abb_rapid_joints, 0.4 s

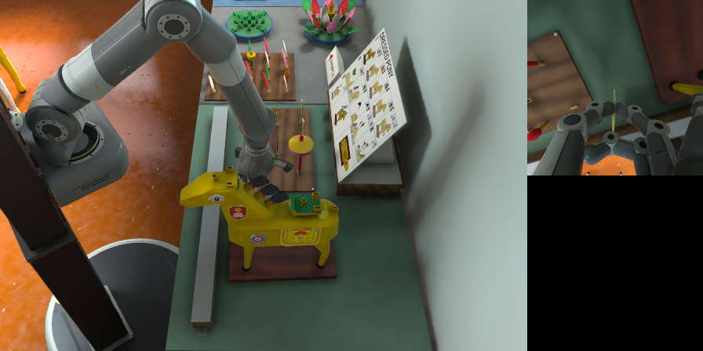R joints 34 44 10 120 -29 21 139, 465 -194 97, 0 -1 -100, -86 -52 0, 0, tips 0 -11 175, 30 122 159, 0 8 175, -30 -25 119. Torso joints 825. Base. Camera -23 -949 1266, 35 52 -78, 82 -57 -1
MoveAbsJ [34.4,43.7,10.0,119.7,-28.9,21.0,138.8], vmax, fine, tool0;
g_MoveTo 0.0;
Set_thumb [0.0,-11.2,174.6];
Set_index [30.3,121.9,159.0];
Set_middle [0.0,8.0,175.1];
Set_ring [-30.3,-25.4,119.2];
Set_torso [824.8];
Set_base [0.0,0.0,0.0];

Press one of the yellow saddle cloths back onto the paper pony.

MoveAbsJ [35.6,43.6,10.0,120.2,-29.0,20.7,138.1], vmax, fine, tool0;
Set_thumb [0.0,-3.7,171.0];
Set_index [30.3,125.5,156.5];
Set_middle [0.0,1.3,172.4];
Set_ring [-30.3,-25.2,118.5];
Set_base [-0.1,0.0,0.0];
